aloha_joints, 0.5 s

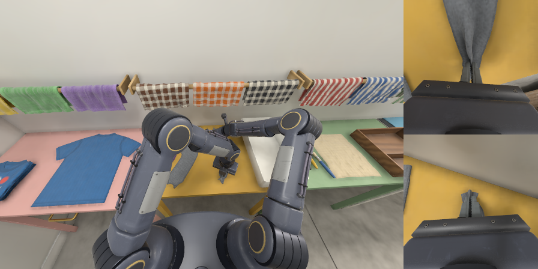R joints 13 56 15 88 -113 3 69, 669 -136 17, 63 33 -70, 46 -89 -1, 4. L joints -46 60 1 93 -22 44 37, 359 -134 14, 0 0 -100, -47 -88 0, 3. Torso joints 480. Base. Head -3 49. Camera 50 -5 691, 66 -3 -75, -5 -100 0
[-0.799, 1.044, 0.025, 1.627, -0.381, 0.761, 0.640, 0.03, 0.230, 0.972, 0.261, 1.527, -1.976, 0.048, 1.205, 0.03, 0.480, 0.000, 0.000, 0.000, -0.052, 0.849]

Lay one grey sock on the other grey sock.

[-0.804, 1.027, 0.026, 1.641, -0.378, 0.767, 0.644, 0.01, 0.219, 0.954, 0.250, 1.545, -1.965, 0.051, 1.204, 0.02, 0.480, 0.000, 0.000, 0.000, -0.054, 0.849]
